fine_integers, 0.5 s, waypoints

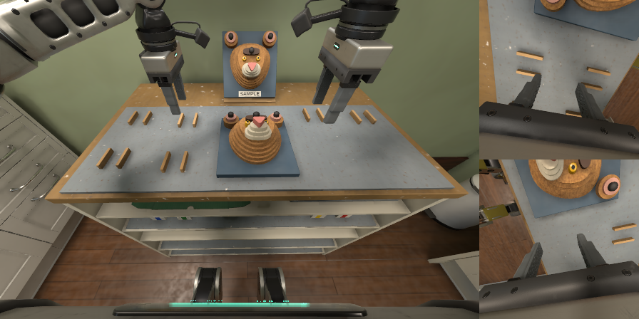R 413 -175 168, 0 0 -100, 100 1 0, 60. L 499 160 129, 0 0 -100, -100 -2 0, 60. Base. Head 0 50. Camera 117 0 352, 64 0 -77, 0 -100 0
41284,-17519,16811,-22059,-22339,44,6025,49918,15950,12921,-22366,22020,38,5960,0,0,0,12,8723

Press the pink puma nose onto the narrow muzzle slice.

40996,-20737,17098,-22077,-22337,110,6025,49927,15963,12941,-22364,22015,42,5961,3,5,4,11,8721
